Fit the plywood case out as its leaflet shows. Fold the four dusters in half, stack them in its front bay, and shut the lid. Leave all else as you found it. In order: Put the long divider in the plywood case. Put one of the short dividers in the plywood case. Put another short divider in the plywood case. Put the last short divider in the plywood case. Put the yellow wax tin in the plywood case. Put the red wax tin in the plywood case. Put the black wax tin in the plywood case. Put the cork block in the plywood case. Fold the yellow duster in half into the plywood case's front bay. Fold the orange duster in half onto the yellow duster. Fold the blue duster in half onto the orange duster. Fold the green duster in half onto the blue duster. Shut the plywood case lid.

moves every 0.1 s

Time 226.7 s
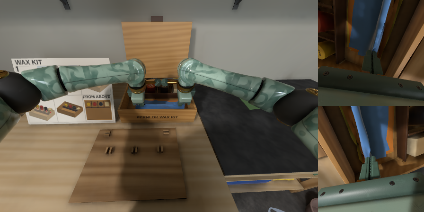C542 R524596355501596529500471596002e582548295 L476596354500595530501530405002e417538297 E500542

R500511488 L500510488
R500510489 L499510489
R500508491 L499508491
R500506493 L500506493
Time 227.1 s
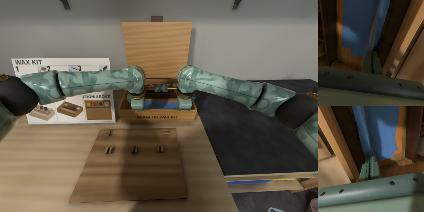C542 R524601351501596529500471596002e585550294 L476600350500596529501529404002e415540297 E500542

hold
R500500498 L500500498
hold
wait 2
R500498501 L500498501
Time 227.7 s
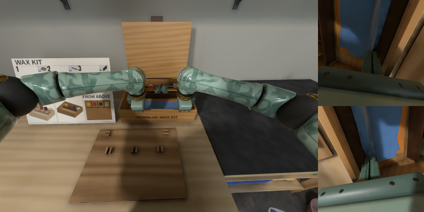C542 R524601350501596529500471596002e585551294 L476601349500596529501529404002e415540297 E500542

R500495502 L500496503
R500491505 L500492505
R500488508501500500500 L500489507501501500500
R500486509 L500487510
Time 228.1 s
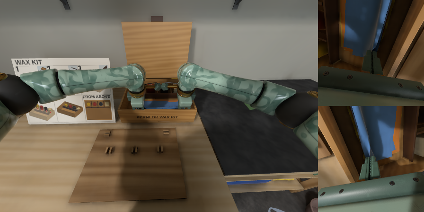C542 R524598352501596529500471596002e584549294 L476598352500596529500529404002e415539297 E500542

R500484510501500501500 L500485511501500500500
R500483511502500501500 L500485511
R500483512 L500485512501500500500
R500484512 L500485512502500500500
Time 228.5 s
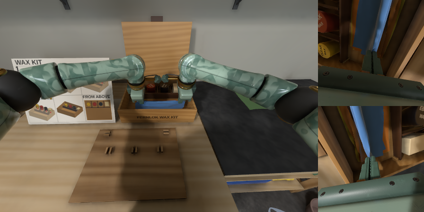C542 R524591357500595531500469595002e582546295 L475591357500595530500530405002e418536297 E500542

R500483512501500499500 L500485512
R500483511502500500500 L500485512502500500500
R500483511502500500500 L500486511
R501483512 L501486511
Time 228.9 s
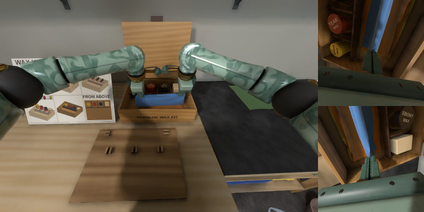C542 R524584362500595532500468595002e578542296 L476585362501595532500532405002e421534298 E500542

R500484512501500500500 L501486512501500500500
R500484512502500500500 L500486512502500500500
R500483512 L500486512
R500484513502500500500 L500486513502500500500
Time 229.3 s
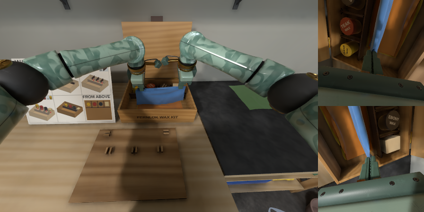C542 R524577368500594534500466594002e574539297 L476580368501594534500534406002e425533298 E500542

R500485514502500500500 L500487514502500500500
R500486514502500500500 L500488514502500500500
R500486514502500500500 L500488514502500500500
R500488514502500500500 L500490514503500500500
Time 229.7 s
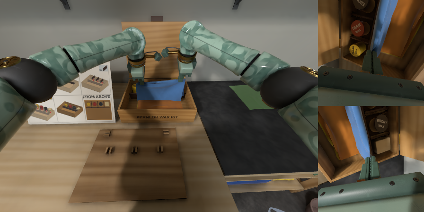C542 R525571374500594535500465594002e568536298 L476574374501593535500535407002e431531299 E500542

R500490513502500500500 L501492512
R500493509502500500500 L500494508
R500495504 L500496505
R500497501
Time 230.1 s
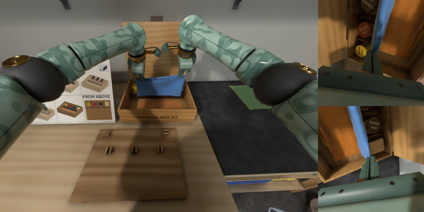C542 R525568378500593537500463593002e563534298 L476572378501593537500537407002e435531299 E500542

L500499500501500500500
L500499499
hold
hold
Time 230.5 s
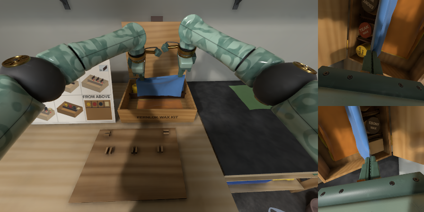C542 R525568378500593537500463593002e563534299 L476572379501593538500538407002e435531299 E500542

hold
hold
R500501500 L500501500
R500503501501500500500 L500503500
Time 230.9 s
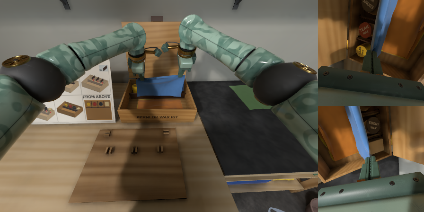C542 R525568379500593537500463593002e563534299 L476572379501593538500538407002e435531299 E500542

R500506501 L500505501501499501500
R500507502502500499500 L500507501e501500500
R500507502 L500508502
R500507503 L500506503501500500500
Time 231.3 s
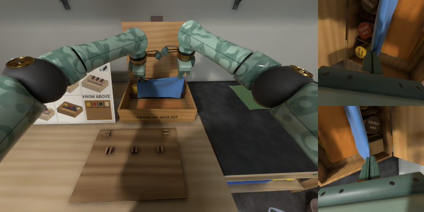C542 R525571380501592539499461592002e564536299 L476575380500592538500538408002e435532299 E500542

R500507504501500500500 L500506504502500500500
R500506505502500500500 L500506504
R500505504 L500505503501500500500
R500503502 L500503503501500500500
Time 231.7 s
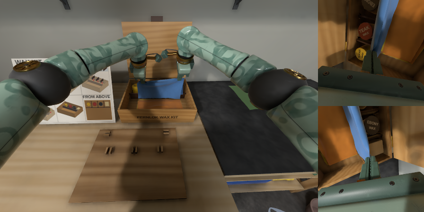C542 R525575382501591540499460591002e562538299 L476578381500592540500540408002e436534299 E500542

R500501501 L500501501
hold
hold
hold
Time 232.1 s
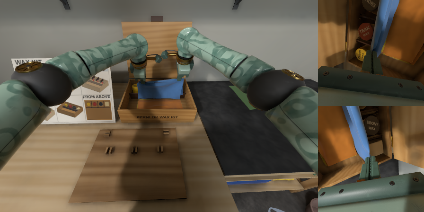C542 R525575382501591541499459591002e562538299 L476579382500591540501540409002e437534300 E500542

hold
hold
hold
R500501497 L500501497
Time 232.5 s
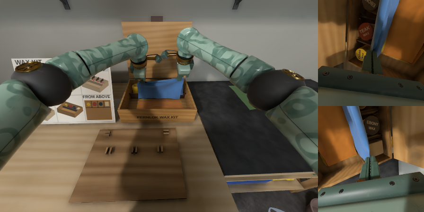C542 R525575382501591541499459591002e562538299 L476579382500591540501540409002e437534299 E500542

R500503494 L500504495
R500505491 L499506492499500500500
R500507489499501501500 L499507490
R500509488498501501500 L500508489499500499500
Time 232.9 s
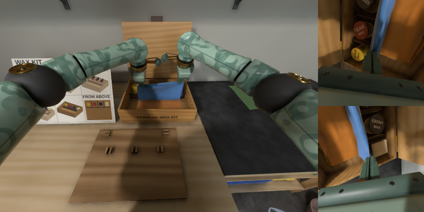C542 R525578378500592540500460592002e566540299 L476582378500592540501540408002e433535299 E500542

R500509488 L500508489499500499500
R500509489499500500500 L499508488498500500500
R500509488498500500500 L500508488
R500509488 L500508489499500500500
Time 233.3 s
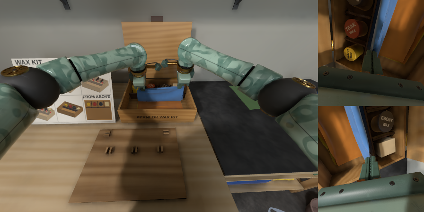C542 R525582374500593538500462593002e571542298 L476586374500593538501538407002e428536299 E500542

R500508489499500500500 L499507489499500500500
R500508489499500500500 L500507489498500500500
R500509489498500500500 L500507489
R500509489 L500507489499500500500
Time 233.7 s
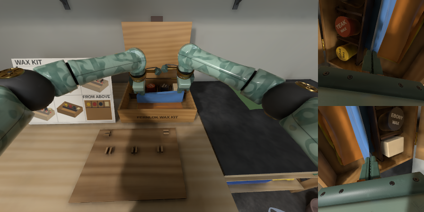C542 R524587369500593536500464593002e574545297 L476589369500593536501536407002e425537299 E500542

R500509488499500500500 L500507488499500500500
R500508488499500500500e508501498 L500507488498500500500
R499508488 L500507488
R500508489499500500500 L500506488
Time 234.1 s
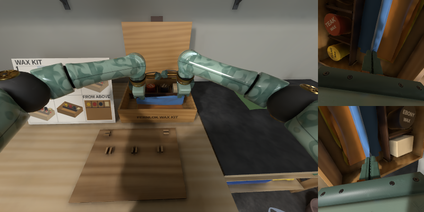C542 R524591364501594535500465594002e578546297 L476593364500594534501534406002e422538298 E500542

R500509489498500500500 L500506489499500500500
R500508488 L499506489498500500500e495498499
R500508488499500500500 L500507488
R500508488499500500500 L500506488499501500500
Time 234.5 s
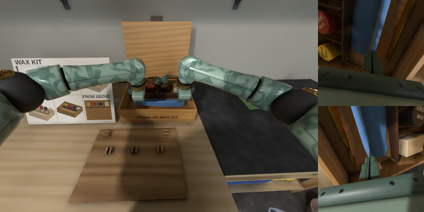C542 R524594359501594533501467594002e581548296 L476596359500594533501533406002e419538298 E500542

R499508488499499500500 L500506488499500500500
R500508488499500500500 L499506488499500500500
R500508488498500500500 L500506488499500500500
R500507488 L500505488498500500500
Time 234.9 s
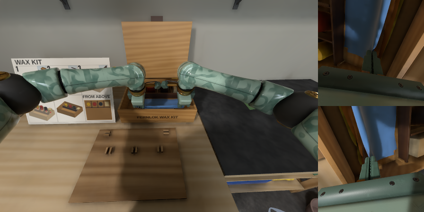C542 R524598355500595531500469595002e583549295 L475599354500595531501531405002e417539297 E500542

R500507488499500500500 L499505488
R500505490499500500500 L500504490499500500500
R500503493498500500500 L500502492499500500500
R500501496 L500501496499500500500
